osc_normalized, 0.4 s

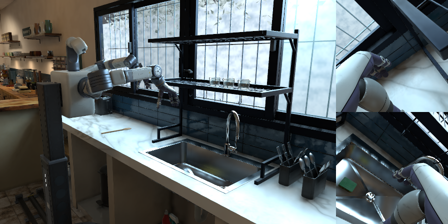R 377 -498 354, 0 0 -100, 100 0 0, 96, tips 15 -12 123, 21 106 124, 4 106 125, -13 107 122, -28 104 102. L 548 -46 399, 0 0 -100, -100 0 0, 93, tips 15 12 123, 19 -106 124, 4 -86 123, -13 -92 122, -28 -99 105. Base. Camera -598 -1632 630, 64 74 -21, 75 -66 0

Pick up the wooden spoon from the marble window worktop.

[0.000, 0.000, 0.000, 0.000, 0.000, 0.000, -1.00, 0.000, 0.000, 0.000, 0.000, 0.000, 0.000, 0.000, 0.000, 0.000, 0.000, 0.000, 0.000, 0.000, 0.000, 0.000, 0.000, 0.000, 0.000, 0.000, 0.000, 0.000, -0.50, 0.000, 0.000, 0.000, -0.008, 0.000, 0.000, 0.014, 0.113, -0.203, 0.014, 0.155, -0.298, 0.026, 0.261, -0.288, 0.000, 0.000, 0.000]
